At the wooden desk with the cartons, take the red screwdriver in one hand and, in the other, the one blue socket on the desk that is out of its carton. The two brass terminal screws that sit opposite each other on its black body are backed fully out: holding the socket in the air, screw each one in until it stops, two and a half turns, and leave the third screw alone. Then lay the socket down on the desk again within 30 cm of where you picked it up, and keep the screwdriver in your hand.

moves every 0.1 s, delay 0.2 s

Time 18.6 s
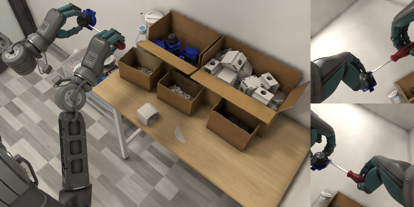C553 R469635407548538579521408532018t514530624i522563625m504564624r488563621e447690286 L438634433560538570475592471027t515475624i523433625m506433625r489456556e328639445

R499498501495500504500 L500501498504500496500
R499496500489500510500 L501502498510500492500
R499494501486500513500 L501503498513500489500
R499496502484500513500e518493534 L501503498514500488500e503506498
R499497502484500513500e525488536 L500504498514501488500
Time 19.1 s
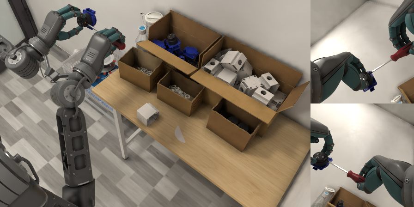C553 R468635407544549575529413540018t515530624i522563625m504564624r488563621e450689289 L438635433562528573481596479027t515475624i523433625m506433625r489456556e328641444

R500497502484500513500e527485536 L501503498513501489500
R500498502489499509500 L501503498509501492500
Re509494512
hold
hold
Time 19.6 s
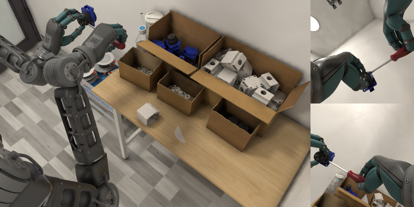C553 R469634407533572561544431558018t515530624i522563625m504564624r488562621e460684305 L438635433565502576498600499027t515475624i523433625m506433625r489456556e329644443

R499498502493500506500t504528488e513489516 L501500499506500495500
R499497503487500511500e520481531 L502502499511500491500
R500495504485500513500e525475536 L502503499514500488500
R501497504484500513500e526473532 L502503499514501488500
R500498503484500513500t503530488i499483494e528469528 L501504498514501488500
